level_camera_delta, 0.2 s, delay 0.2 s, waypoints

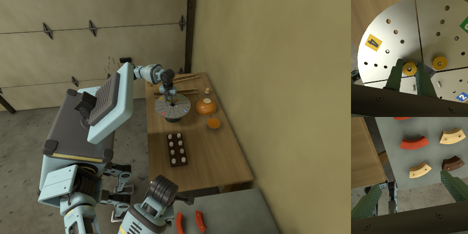R -36 744 184, 1 100 0, 15 0 -99, 110. L -51 829 903, 0 100 0, 96 0 -27, 24. Base. Camera 1769, 0 74 67, 100 0 0

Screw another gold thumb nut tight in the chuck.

R500500500500500501500 L500500501500558500476 B500500500
